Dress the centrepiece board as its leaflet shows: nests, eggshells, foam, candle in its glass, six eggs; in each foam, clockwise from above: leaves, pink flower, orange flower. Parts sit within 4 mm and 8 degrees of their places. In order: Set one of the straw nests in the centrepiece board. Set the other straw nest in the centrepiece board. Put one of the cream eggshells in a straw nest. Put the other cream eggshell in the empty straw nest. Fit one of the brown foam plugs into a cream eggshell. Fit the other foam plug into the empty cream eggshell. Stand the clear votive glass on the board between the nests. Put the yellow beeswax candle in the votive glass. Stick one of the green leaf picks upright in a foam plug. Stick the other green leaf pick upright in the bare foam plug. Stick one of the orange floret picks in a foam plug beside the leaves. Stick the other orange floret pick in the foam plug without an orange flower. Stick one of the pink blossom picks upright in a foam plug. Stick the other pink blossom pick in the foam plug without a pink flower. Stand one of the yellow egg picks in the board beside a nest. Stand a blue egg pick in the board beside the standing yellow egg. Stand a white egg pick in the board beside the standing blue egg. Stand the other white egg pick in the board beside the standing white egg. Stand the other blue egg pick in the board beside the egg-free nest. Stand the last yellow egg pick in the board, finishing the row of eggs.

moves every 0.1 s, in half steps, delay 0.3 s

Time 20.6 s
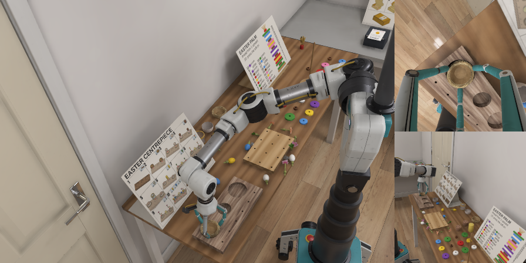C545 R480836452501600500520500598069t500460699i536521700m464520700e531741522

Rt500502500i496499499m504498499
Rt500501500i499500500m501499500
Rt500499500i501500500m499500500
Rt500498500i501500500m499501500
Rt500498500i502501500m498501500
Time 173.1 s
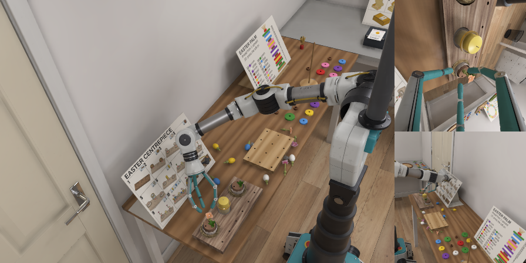C545 R476821467519578440532438429044t500472700i524514699m476514699e547744537

R584452583511494514500i496498500m502499500
R598462594513490516500t500501500i500499500m501500500e584450631
R604472597516488520500t500504499i495497499m506497499
R606478597516488522500t500501500i499499500m501499500
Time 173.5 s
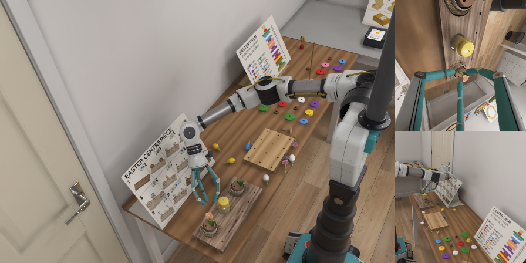C545 R483813474516581443535442427031t500479699i519511699m481511699e554738555

R604484595518486523500t500502499i496498499m503498499
R604488593520486523500t500506499i493496498m507496498
R602490594524484522500t500499501i501500501m499501501
R601492592527484524500
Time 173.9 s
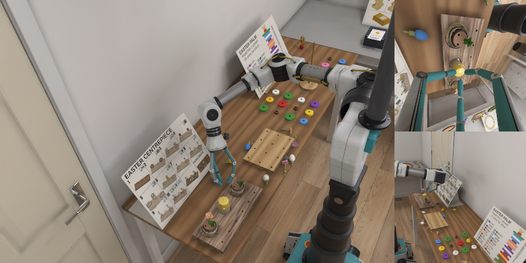C545 R501809493508587452547454424023t500482699i516509699m485509699e572729576

R601494592527482524500
R601496592528482523500e623456551
R601496592528482523500
R601496592530482521500
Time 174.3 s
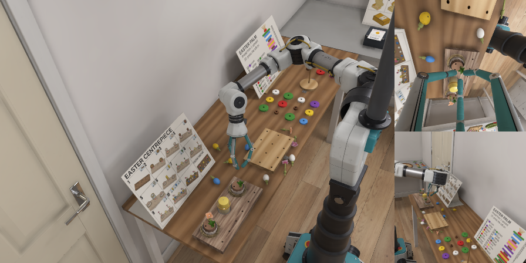C545 R521808514496595468561477424024t500481700i516509700m484509699e593721589

R601498592530482521500
R601500592532482521500
R601502592532482521500
R601504592532482519500e671492490
